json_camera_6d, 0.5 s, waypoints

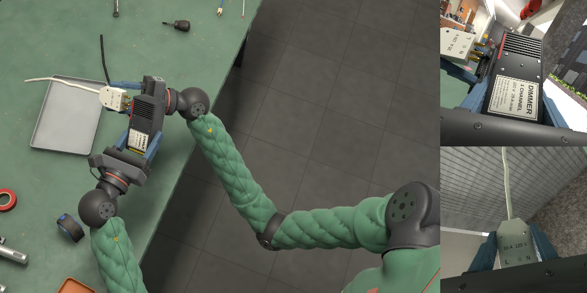R -260 -122 1291, -91 -6 -40, -20 92 33, 49. L -175 -33 1253, 45 -82 35, 87 32 -38, 65. Camera 1389, 9 -46 -88
{"right": {"position": [-0.260, -0.122, 1.291], "rotation": [-0.351, -0.380, 0.856, -0.203, 0.923, 0.327], "gripper": 0.049}, "left": {"position": [-0.175, -0.033, 1.253], "rotation": [-0.206, -0.473, -0.857, 0.868, 0.316, -0.383], "gripper": 0.065}}

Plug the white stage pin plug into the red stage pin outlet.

{"right": {"position": [-0.246, -0.116, 1.284], "rotation": [-0.350, -0.379, 0.857, -0.205, 0.923, 0.324], "gripper": 0.039}, "left": {"position": [-0.175, -0.033, 1.252], "rotation": [-0.206, -0.470, -0.858, 0.868, 0.318, -0.382], "gripper": 0.055}}
